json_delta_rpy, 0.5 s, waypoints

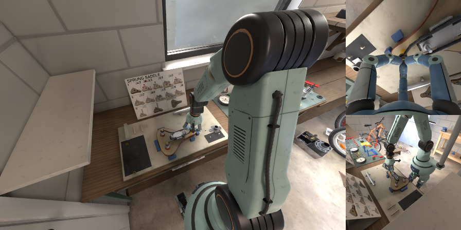R 366 -73 90, -1 0 -100, 88 47 -1, 7, tips 0 -11 133, 10 6 133, -10 6 133. Base. Head -22 51. Camera 43 182 709, 59 -23 -77, -37 -93 0

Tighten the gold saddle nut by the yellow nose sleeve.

{"arm": {"position": {"x": 1.0, "y": -0.3, "z": -1.0}, "rotation": {"roll": -0.1, "pitch": 0.1, "yaw": -64.3}, "grip": 0.00, "thumb": {"thumb_x": 0.0, "thumb_y": 9.0, "thumb_z": -6.0}, "index": {"index_x": -12.9, "index_y": -8.0, "index_z": -10.0}, "middle": {"middle_x": 13.0, "middle_y": -6.9, "middle_z": -10.0}}, "head": {"pan": 0.1, "tilt": 0.0}}
